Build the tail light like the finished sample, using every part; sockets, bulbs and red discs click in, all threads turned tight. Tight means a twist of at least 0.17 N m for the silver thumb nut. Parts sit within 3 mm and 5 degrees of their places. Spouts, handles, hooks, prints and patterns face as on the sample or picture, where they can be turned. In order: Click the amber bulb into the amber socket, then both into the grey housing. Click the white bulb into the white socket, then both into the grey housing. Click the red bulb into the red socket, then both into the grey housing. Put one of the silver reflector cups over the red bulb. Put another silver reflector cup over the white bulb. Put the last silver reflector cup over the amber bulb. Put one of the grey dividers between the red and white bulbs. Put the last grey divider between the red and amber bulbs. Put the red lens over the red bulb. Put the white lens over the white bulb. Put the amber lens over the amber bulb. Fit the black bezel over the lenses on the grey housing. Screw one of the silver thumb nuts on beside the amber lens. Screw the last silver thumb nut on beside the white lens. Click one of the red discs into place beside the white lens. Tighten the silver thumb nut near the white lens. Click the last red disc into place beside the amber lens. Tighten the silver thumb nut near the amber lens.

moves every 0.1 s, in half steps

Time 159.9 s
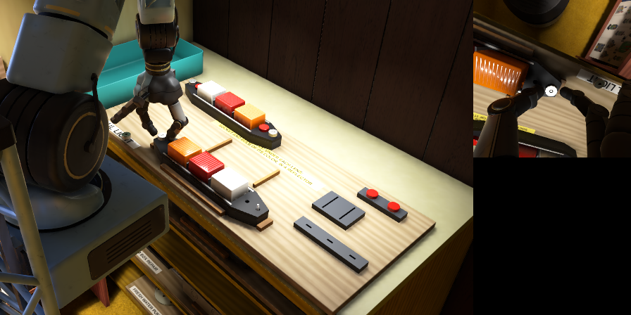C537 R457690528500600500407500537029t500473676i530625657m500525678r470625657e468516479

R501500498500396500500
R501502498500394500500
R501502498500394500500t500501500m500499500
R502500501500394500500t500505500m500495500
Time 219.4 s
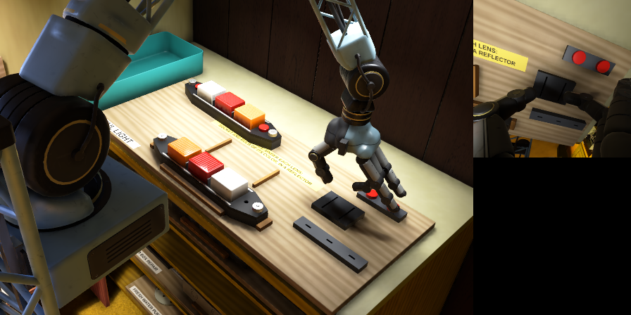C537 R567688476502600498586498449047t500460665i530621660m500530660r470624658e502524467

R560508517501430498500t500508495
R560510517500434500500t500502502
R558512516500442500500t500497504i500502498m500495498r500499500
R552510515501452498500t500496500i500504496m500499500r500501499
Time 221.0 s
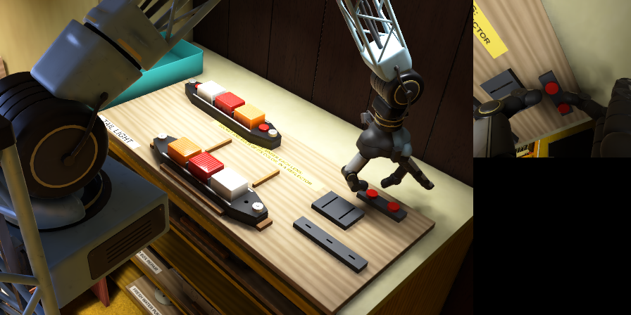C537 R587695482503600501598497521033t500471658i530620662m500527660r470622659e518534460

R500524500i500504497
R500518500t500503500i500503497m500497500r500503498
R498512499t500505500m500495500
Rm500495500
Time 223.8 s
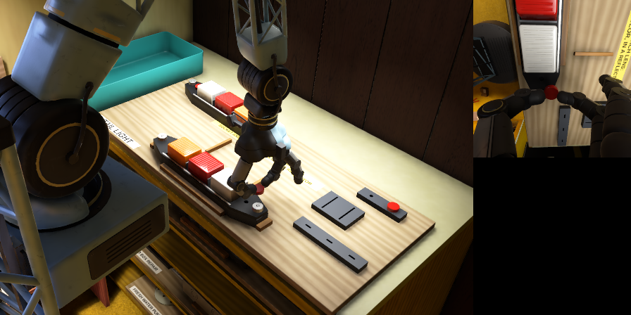C537 R518687469503600502576496565019t500476658i530595676m500519660r470595676e493505450

R468502494499496502500
hold
R498500499
hold
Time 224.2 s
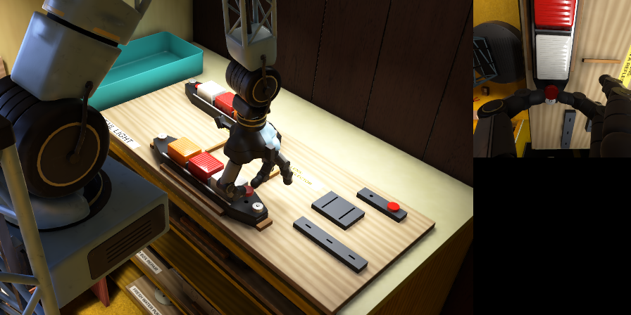C537 R512687468502600502574497567019t500476658i530595676m500519660r470595676e492505450

hold
R500508500
R499516502497500501500
R499520502
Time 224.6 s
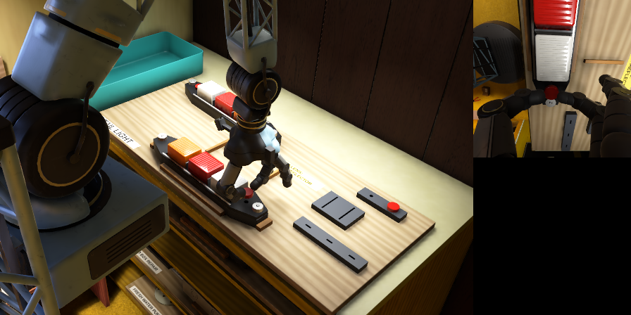C537 R512689468501600501574498567019t500476658i530595676m500519660r470595676e493506452

R500522500
R500520500
R500516500
R500510500
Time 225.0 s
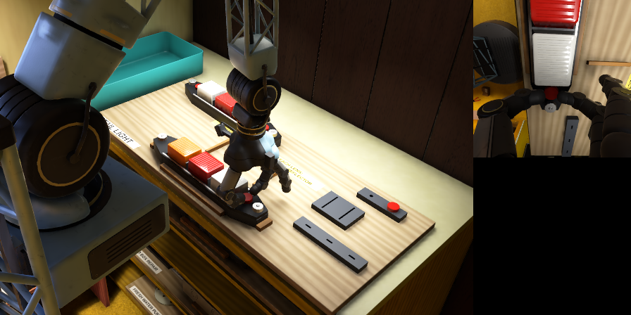C537 R512693469501600501574499567019t500476658i530595676m500519660r470595676e495510454

R501506498
hold
hold
hold
R500504500t500513493i500502499m500480488r500503499
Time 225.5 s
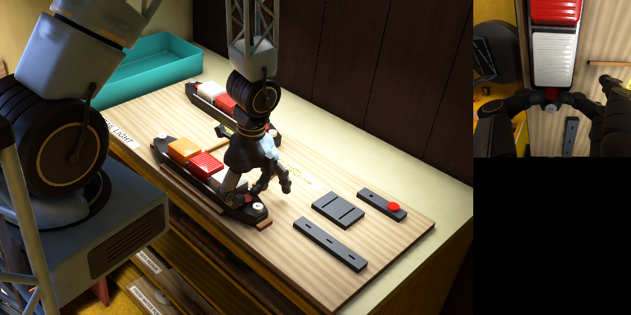C537 R512694468501600501574499567019t500476658i530595676m500519660r470595676e496510454

R500508500t500519489m500471481
R500514500t500520489i500501499m500470480r500501500
R500520500i500499500r500498501
R500522500m500469479
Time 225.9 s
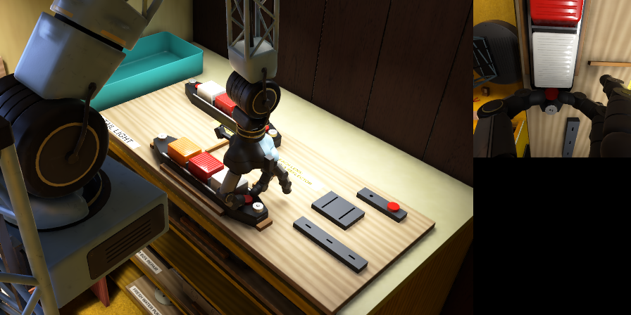C537 R512694468501600501574499567020t500477657i530597675m500520660r470597675e497511455

R500524500i500499501m500469480
R500524500
hold
hold
R500514500t500510496m500483492
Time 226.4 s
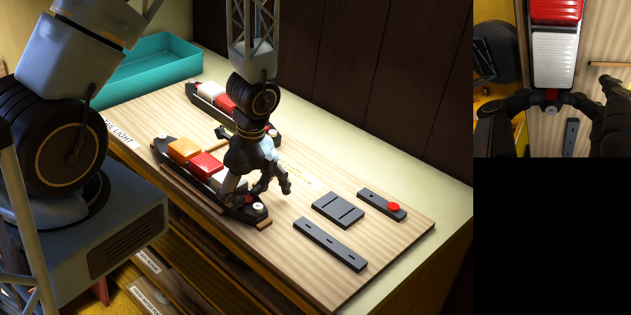C537 R512695468501600501574498567020t500476657i530595676m500520659r470596676e497511455

R500506500t500500501m500499500
R500504500t500499500
Rm500501500
Rt500499499m500502500
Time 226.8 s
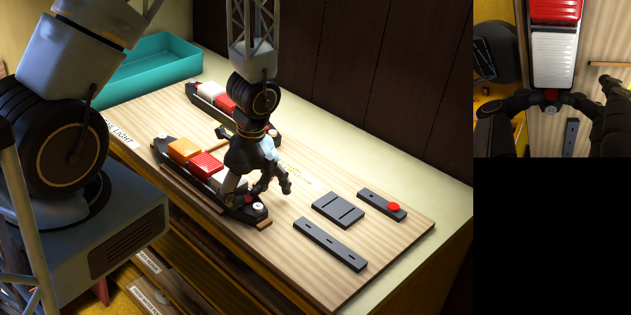C537 R512695468501600501574498567020t500476657i530595676m500519659r470596676e497511455

Rt500498500
Rt500494501i500502499m500507501r500502499
R501498498500498500500t500497501i500510495m500503501r500510495
R504498495500490500500t500496500i500516491m500505500r500516491
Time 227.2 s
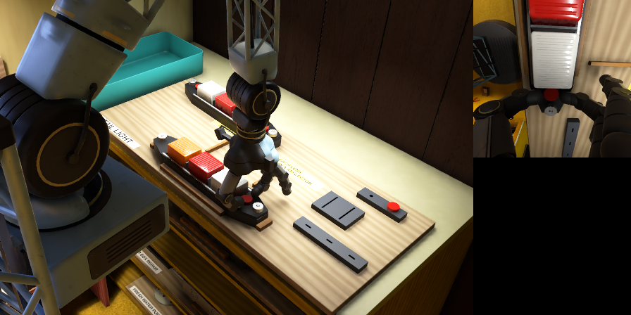C537 R512695468501600501574498567029t500472657i530598675m500524660r470599675e497511455

R508498488500480500500t500496500i500516490m500505500r500516490
R514502481503462499500i500516489m500505500r500515490
R520502477503448499500t500498501i500514490r500513490
R522500476501446498500i500510492r500509492
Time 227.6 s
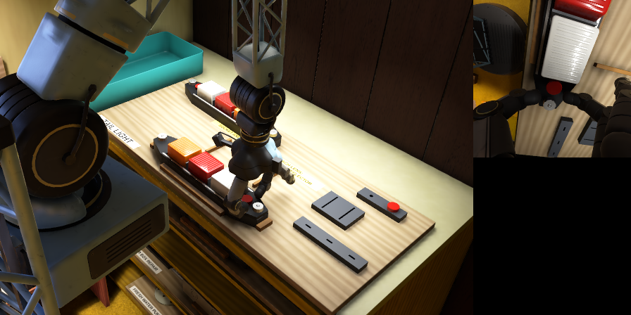C537 R515695465501600502555497583037t500469657i530619662m500529660r470620662e501511450

R519500479500452500500t500504500i500506495m500498500r500505495
R511504485500466500500t500508500m500494500
R507506490500480500500t500511500m500491500
Rt500510500m500490500
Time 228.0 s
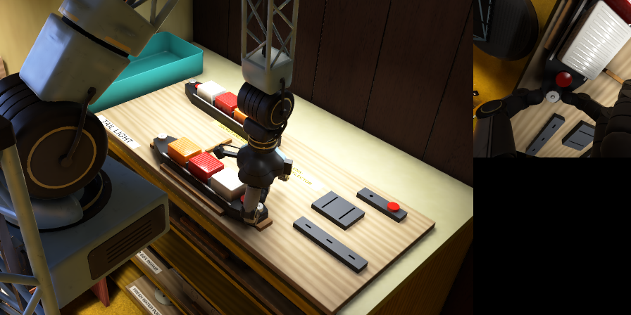C537 R518695462501600503531497595026t500475658i530625657m500524660r470619662e505512447

Rt500508500m500494500
Rt500497499i500499501m500496498r500505496
Rt500503496i500496503m500486492r500502498
R500502500500504500500t500509493i500493506m500477486r500497502
